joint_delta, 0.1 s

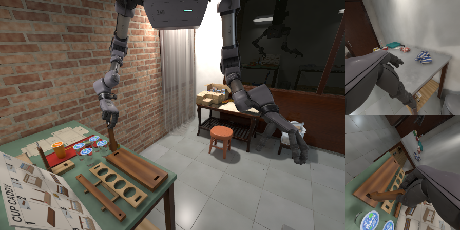R joints -45 29 113 51 -28 -75, 220 -342 1005, 32 -20 -93, 53 85 0, 6, tips 15 34 124, 21 55 126, 5 55 125, -12 43 56, -28 40 51. L joints -14 10 88 -22 -22 69, 457 354 1050, 44 -22 -87, -75 -62 -23, 96, tips 15 12 123, 26 -105 124, 5 -106 125, -16 -106 122, -40 -102 103. Torso joints 784. Base. Camera 904 75 1380, -91 -11 -40, -11 99 -3

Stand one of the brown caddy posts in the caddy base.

R506496483532496458494t503524491i499485493m500491495r500500500l500500500 L500500500499500501500 B500500500
